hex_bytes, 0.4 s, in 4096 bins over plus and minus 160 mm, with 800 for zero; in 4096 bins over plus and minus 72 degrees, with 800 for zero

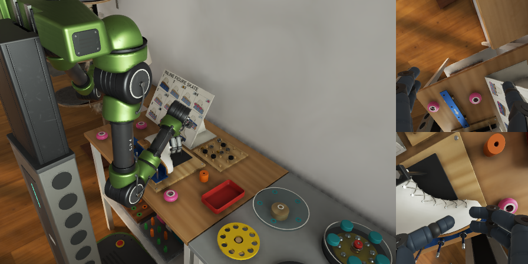R -86 818 1073, -1 100 0, 37 0 -93, 20, tips 0 -19 129, 12 18 130, -12 18 131. L -412 736 1635, 0 100 0, 98 0 18, 126, tips 0 75 145, 12 -74 147, -12 -74 147. Base. Camera 960, 2 56 83, 100 -3 0

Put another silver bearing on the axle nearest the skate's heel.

D367DB83B7FE7FE951D6D800800800800800800800800800800800800800800800000800800800800800800800800800800800800
